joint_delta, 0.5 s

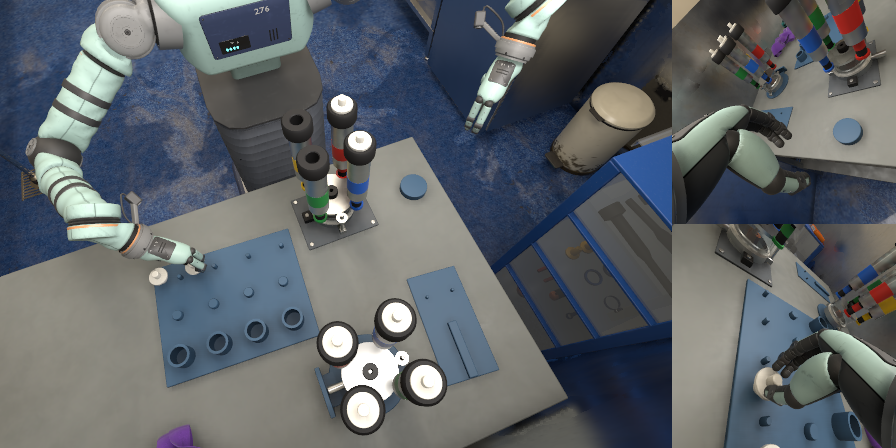R joints 40 59 -12 102 108 -90 2, 532 -273 851, -1 0 -100, 57 82 0, 18, tips 13 25 105, 20 55 105, 5 56 105. L joints 70 103 -49 104 140 -69 -7, 502 357 1003, 0 0 -100, -71 71 0, 43, tips 13 -11 104, 20 -67 105, 5 -67 105. Torso joints 168. Base. Camera 878 -62 1578, -40 13 -91, 35 94 -2

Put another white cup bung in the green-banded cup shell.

R499499498500498500500482t500509500i500490500m500492500 L500500500500500500500501t500500500i500500500m500500500 B500500500
